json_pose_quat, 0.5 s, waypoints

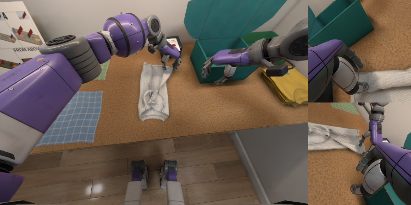R 445 -226 128, 0 0 -100, 71 70 0, 34, tips 15 22 124, 21 72 125, 4 72 125, -13 72 121. L 602 -86 34, 0 0 -100, -9 100 0, 36, tips 15 -22 124, 21 -72 126, 4 -72 125, -12 -73 122. Base. Head 0 62. Camera 170 0 442, 47 0 -88, 0 -100 0
{"right": {"position": [0.445, -0.226, 0.128], "rotation": [0.000, -0.386, -0.923, -0.001], "gripper": 0.034, "thumb": [0.015, 0.022, 0.124], "index": [0.021, 0.072, 0.125], "middle": [0.004, 0.072, 0.125], "ring": [-0.013, 0.072, 0.121]}, "left": {"position": [0.602, -0.086, 0.034], "rotation": [0.002, 0.044, -0.999, 0.001], "gripper": 0.036, "thumb": [0.015, -0.022, 0.124], "index": [0.021, -0.072, 0.126], "middle": [0.004, -0.072, 0.125], "ring": [-0.012, -0.073, 0.122]}, "base": [0.000, 0.000, 0.000], "head": [0.000, 1.083]}

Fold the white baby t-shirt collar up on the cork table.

{"left": {"position": [0.601, -0.092, 0.017], "rotation": [0.001, 0.044, -0.999, 0.001], "thumb": [0.015, -0.021, 0.124]}}
